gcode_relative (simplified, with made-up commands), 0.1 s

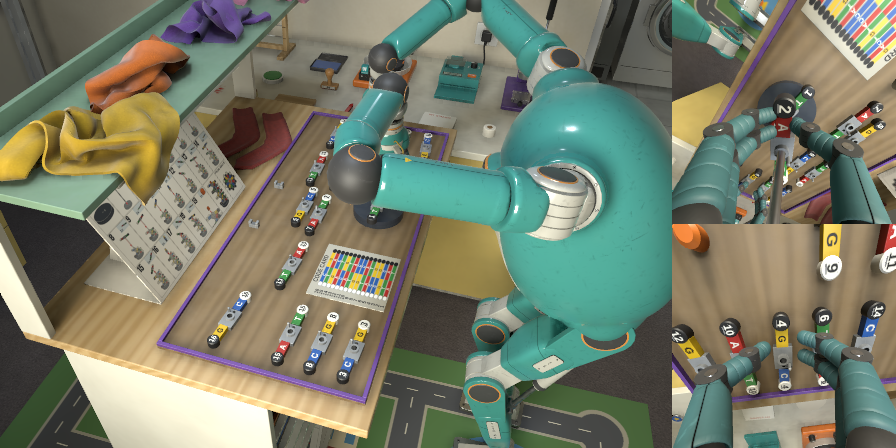R 489 -276 64, 5 -8 -100, 100 -6 5, 29, tips 0 -23 146, 12 22 147, -12 23 146. L 392 11 141, -1 -11 -99, 81 58 -7, 12, tips 0 14 145, 12 -15 146, -12 -15 146. Base. Camera 185 1049 930, 23 -72 -66, -95 -30 0

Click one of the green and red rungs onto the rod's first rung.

T1 G91 G1 X0.0 Y0.0 Z0.0 A0.0 B0.0 C0.0 S28.9
T2 G91 G1 X0.4 Y0.1 Z-24.3 A0.0 B0.0 C0.0 S0.6
